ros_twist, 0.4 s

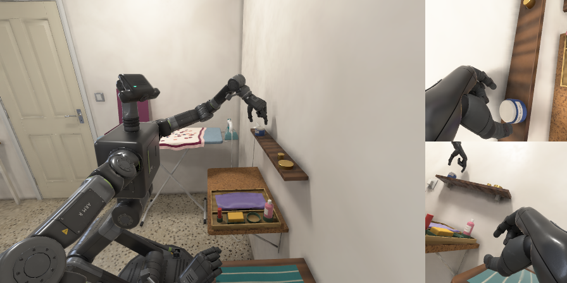R 346 -347 78, 59 64 -49, 49 19 85, 21, tips 15 22 124, 15 72 125, 6 43 74, -10 40 66, -21 39 60. L 599 162 382, 24 23 -94, -70 71 0, 46, tips 15 -5 125, 15 -89 126, 6 -44 74, -10 -41 66, -22 -39 59. Base. Camera 339 -771 643, 2 93 -36, 100 -3 -2

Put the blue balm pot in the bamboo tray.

right_twist: {linear: {x: 0.000, y: -0.001, z: 0.000}, angular: {x: 0.00, y: 0.00, z: 0.00}}
right_gripper: {position: 0.021}
right_thumb: {thumb_x: 0.000, thumb_y: 0.000, thumb_z: 0.000}
right_index: {index_x: 0.000, index_y: 0.000, index_z: 0.000}
right_middle: {middle_x: 0.000, middle_y: 0.000, middle_z: 0.000}
right_ring: {ring_x: 0.000, ring_y: 0.000, ring_z: 0.000}
right_little: {little_x: 0.000, little_y: 0.000, little_z: 0.000}
left_twist: {linear: {x: 0.003, y: 0.006, z: 0.000}, angular: {x: 0.00, y: 0.00, z: 0.00}}
left_gripper: {position: 0.046}
left_thumb: {thumb_x: 0.000, thumb_y: 0.000, thumb_z: 0.000}
left_index: {index_x: 0.000, index_y: 0.000, index_z: 0.000}
left_middle: {middle_x: 0.000, middle_y: 0.000, middle_z: 0.000}
left_ring: {ring_x: 0.000, ring_y: 0.000, ring_z: 0.000}
left_little: {little_x: 0.000, little_y: 0.000, little_z: 0.000}
cmd_vel: {linear: {x: 0.000, y: 0.000}, angular: {z: 0.000}}
